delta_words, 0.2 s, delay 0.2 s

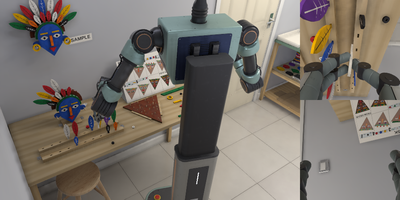R 339 753 1665, -35 60 71, -93 -12 -36, 126, tips 0 -75 146, 12 74 147, -12 74 147. L -291 1059 1275, -25 95 -15, 52 0 -85, 0, tips 0 9 145, 12 -6 147, -12 -9 146. Base. Camera 1979, 1 58 81, 100 -1 0

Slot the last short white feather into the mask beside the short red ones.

R away 1 tipaway 0i500500500m500500500 L left 35 up 68 away 60 tipnear 4 cw 1 tipleft 7t500480489i500517492m500515493 B500500500
